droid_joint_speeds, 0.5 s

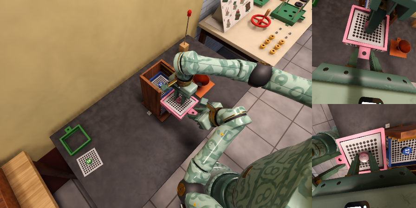R joints 77 5 -60 66 116 -134 12, 536 -26 260, -7 8 -99, 100 1 -7, 26. L joints 45 0 -61 113 60 -148 121, 450 -24 245, 64 0 -77, 0 -100 0, 31. Torso joints 366. Base. Camera 344 296 895, 35 -32 -88, -69 -72 -1

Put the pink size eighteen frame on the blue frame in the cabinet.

[-0.01, -0.01, -0.08, 0.08, -0.12, 0.00, 0.07, 0.62, 0.00, 0.00, 0.00, 0.00, 0.00, 0.00, 0.00, 0.85, 0.000, 0.000, 0.000, 0.000]
